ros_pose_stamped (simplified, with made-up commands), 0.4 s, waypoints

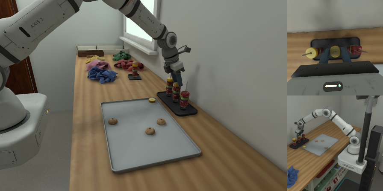R 775 127 119, 38 0 -93, 3 -100 1, 37. Base. Camera 334 -575 412, 31 85 -42, 94 -33 4
pose: {position: {x: 0.7745, y: 0.1269, z: 0.1191}, orientation: {x: 0.981, y: 0.015, z: 0.191, w: 0.005}}
gripper: {position: 0.0372}
base: {forward: 0.0000, left: 0.0000, turn_left: 0.000}

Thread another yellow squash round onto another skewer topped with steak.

pose: {position: {x: 0.7747, y: 0.1275, z: 0.1185}, orientation: {x: 0.981, y: 0.015, z: 0.191, w: 0.005}}
gripper: {position: 0.0522}
